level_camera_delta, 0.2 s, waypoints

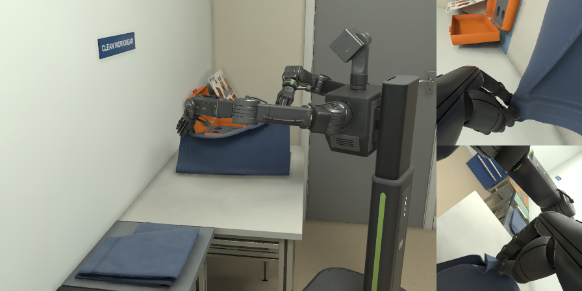R 263 454 1815, -28 94 -19, -18 -24 -95, 0, tips 12 32 105, 18 41 105, 4 42 106, -11 38 103, -23 40 92. L -161 552 1876, -54 84 9, -18 -2 -98, 0, tips 15 -41 103, 18 -49 106, 3 -37 105, -11 -38 103, -24 -40 92. Base. Camera 706, -1 31 95, 100 2 0

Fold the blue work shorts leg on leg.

R505521522496499498500t506538477i497478488m500490493r500500500l500500500 L502509512497500501500t503470480i498522490m502509494r500500500l500499500 B500500500
